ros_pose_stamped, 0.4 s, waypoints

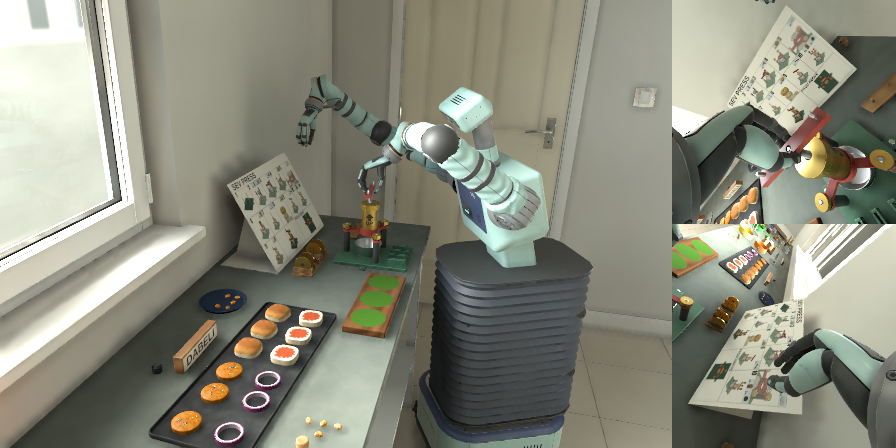R 613 -340 1114, 1 0 -100, 70 71 0, 13, tips 13 27 104, 18 53 105, 3 53 105. L 451 -57 1025, 10 9 -99, -92 38 -6, 14, tips 13 -25 105, 17 -52 106, 3 -52 105. Base. Camera 830 1514 1531, -16 -92 -36, -99 17 1
right_pose: {position: {x: 0.6132, y: -0.3397, z: 1.1141}, orientation: {x: 0.381, y: 0.925, z: 0.002, w: 0.002}}
right_gripper: {position: 0.0134}
right_thumb: {thumb_x: 0.0132, thumb_y: 0.0266, thumb_z: 0.1043}
right_index: {index_x: 0.0182, index_y: 0.0527, index_z: 0.1055}
right_middle: {middle_x: 0.0032, middle_y: 0.0525, middle_z: 0.1052}
left_pose: {position: {x: 0.4515, y: -0.0569, z: 1.0252}, orientation: {x: -0.556, y: 0.828, z: 0.008, w: 0.065}}
left_gripper: {position: 0.0144}
left_thumb: {thumb_x: 0.0131, thumb_y: -0.0254, thumb_z: 0.1048}
left_index: {index_x: 0.0167, index_y: -0.0523, index_z: 0.1056}
left_middle: {middle_x: 0.0035, middle_y: -0.0525, middle_z: 0.1053}
base: {forward: 0.0000, left: 0.0000, turn_left: 0.000}

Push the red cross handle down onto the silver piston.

right_pose: {position: {x: 0.6135, y: -0.3397, z: 1.1138}, orientation: {x: 0.381, y: 0.924, z: 0.001, w: 0.003}}
right_gripper: {position: 0.0133}
right_thumb: {thumb_x: 0.0132, thumb_y: 0.0260, thumb_z: 0.1043}
right_index: {index_x: 0.0182, index_y: 0.0528, index_z: 0.1054}
right_middle: {middle_x: 0.0031, middle_y: 0.0523, middle_z: 0.1051}
left_pose: {position: {x: 0.4522, y: -0.0556, z: 1.0235}, orientation: {x: -0.489, y: 0.871, z: 0.002, w: 0.043}}
left_gripper: {position: 0.0011}
left_thumb: {thumb_x: 0.0146, thumb_y: -0.0474, thumb_z: 0.0969}
left_index: {index_x: 0.0172, index_y: -0.0375, index_z: 0.0998}
left_middle: {middle_x: 0.0042, middle_y: -0.0454, middle_z: 0.1026}
base: {forward: -0.0003, left: -0.0009, turn_left: 0.001}
